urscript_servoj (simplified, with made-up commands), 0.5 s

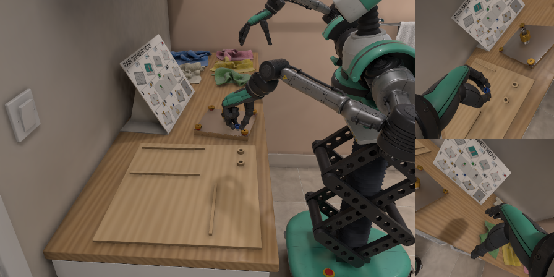R joints 75 99 -35 131 -88 80 -143, 399 -328 239, 0 0 -100, 100 0 0, 96, tips 15 -12 123, 21 106 124, 4 106 125, -13 107 122, -28 104 102. L joints 67 84 -45 126 87 -63 13, 460 253 147, 3 -3 -100, -87 48 -4, 9, tips 15 -35 124, 24 -58 125, 6 -58 125, -10 -42 56, -22 -42 51. Torso joints 212. Base. Camera 446 1185 625, 10 -87 -49, -100 -10 -3
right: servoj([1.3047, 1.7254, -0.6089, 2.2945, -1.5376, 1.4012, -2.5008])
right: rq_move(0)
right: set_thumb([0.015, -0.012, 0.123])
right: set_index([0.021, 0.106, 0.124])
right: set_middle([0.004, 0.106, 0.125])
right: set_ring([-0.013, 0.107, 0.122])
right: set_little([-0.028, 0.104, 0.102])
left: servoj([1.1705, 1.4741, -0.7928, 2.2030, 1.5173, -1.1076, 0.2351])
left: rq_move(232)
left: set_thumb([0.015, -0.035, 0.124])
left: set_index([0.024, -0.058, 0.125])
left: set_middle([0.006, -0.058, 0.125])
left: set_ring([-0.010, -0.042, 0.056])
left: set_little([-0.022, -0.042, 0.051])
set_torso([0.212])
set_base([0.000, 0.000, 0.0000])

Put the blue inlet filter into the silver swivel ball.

right: servoj([1.3038, 1.7272, -0.6112, 2.2948, -1.5373, 1.3979, -2.5012])
left: servoj([1.2995, 1.0410, -0.9411, 2.1893, 1.1753, -1.3014, 0.5607])
left: rq_move(255)
left: set_thumb([0.016, -0.045, 0.120])
left: set_index([0.023, -0.053, 0.123])
left: set_middle([0.006, -0.053, 0.123])
left: set_ring([-0.011, -0.041, 0.057])
